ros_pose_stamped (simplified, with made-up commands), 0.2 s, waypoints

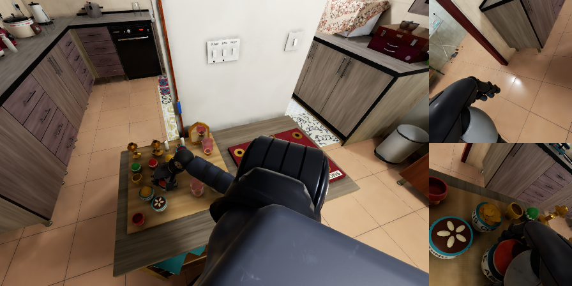R 457 -304 45, 0 0 -100, 97 26 0, 70, tips 15 4 124, 21 89 125, 3 89 126, -12 90 122, -28 91 109. L 400 340 297, 0 0 -100, -98 -20 0, 96, tips 15 12 123, 21 -106 124, 4 -106 125, -13 -107 122, -28 -104 102. Base. Head -61 47. Camera 88 -70 726, 33 -60 -73, -88 -48 0
right_pose: {position: {x: 0.4573, y: -0.3044, z: 0.0451}, orientation: {x: -0.608, y: -0.794, z: 0.001, w: 0.002}}
right_gripper: {position: 0.0702}
right_thumb: {thumb_x: 0.0147, thumb_y: 0.0040, thumb_z: 0.1245}
right_index: {index_x: 0.0211, index_y: 0.0892, index_z: 0.1254}
right_middle: {middle_x: 0.0035, middle_y: 0.0892, middle_z: 0.1256}
right_ring: {ring_x: -0.0125, ring_y: 0.0897, ring_z: 0.1219}
right_little: {little_x: -0.0280, little_y: 0.0912, little_z: 0.1086}
left_pose: {position: {x: 0.3998, y: 0.3401, z: 0.2969}, orientation: {x: 0.774, y: -0.633, z: 0.000, w: 0.002}}
left_gripper: {position: 0.0960}
left_thumb: {thumb_x: 0.0151, thumb_y: 0.0120, thumb_z: 0.1231}
left_index: {index_x: 0.0211, index_y: -0.1057, index_z: 0.1242}
left_middle: {middle_x: 0.0040, middle_y: -0.1062, middle_z: 0.1253}
left_ring: {ring_x: -0.0125, ring_y: -0.1069, ring_z: 0.1215}
left_little: {little_x: -0.0281, little_y: -0.1044, little_z: 0.1022}
base: {forward: 0.0000, left: 0.0000, turn_left: 0.000}
head: {pan: -1.073, tilt: 0.821}

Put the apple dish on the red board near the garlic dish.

right_pose: {position: {x: 0.4572, y: -0.3046, z: 0.0449}, orientation: {x: -0.611, y: -0.792, z: -0.001, w: 0.000}}
right_gripper: {position: 0.0529}
right_thumb: {thumb_x: 0.0147, thumb_y: 0.0160, thumb_z: 0.1245}
right_index: {index_x: 0.0211, index_y: 0.0772, index_z: 0.1254}
right_middle: {middle_x: 0.0045, middle_y: 0.0772, middle_z: 0.1256}
right_ring: {ring_x: -0.0125, ring_y: 0.0787, ring_z: 0.1219}
right_little: {little_x: -0.0280, little_y: 0.0792, little_z: 0.1096}
left_pose: {position: {x: 0.4004, y: 0.3394, z: 0.2971}, orientation: {x: 0.774, y: -0.633, z: 0.000, w: 0.001}}
head: {pan: -1.068, tilt: 0.820}
